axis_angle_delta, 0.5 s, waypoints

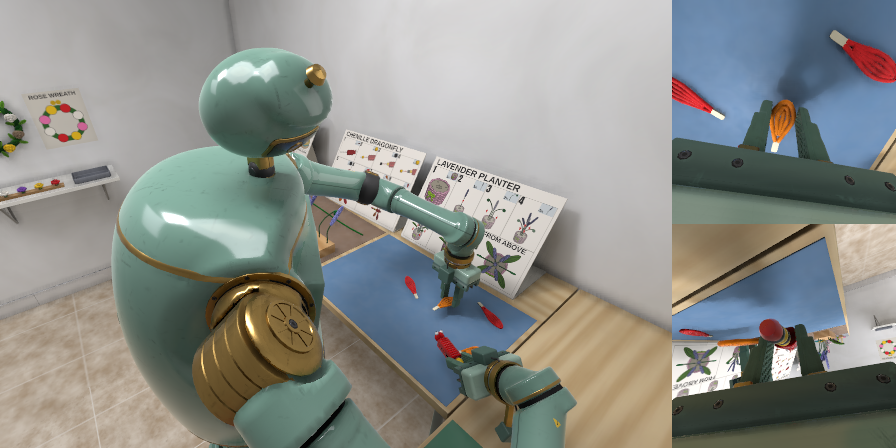R 431 -50 66, -14 79 -59, -98 -19 -1, 26. L 507 156 40, 0 0 -100, 41 -91 0, 28. Base. Camera 126 -487 688, 11 85 -51, 99 -14 -2

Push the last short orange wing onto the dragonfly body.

right position: 0.0 0.0 0.0; gripper: 2.5
left position: -3.4 -4.3 4.1; rotation: 0.01 0.01 -1.00 36.1; gripper: 0.1
base: 0.0 0.0 0.0
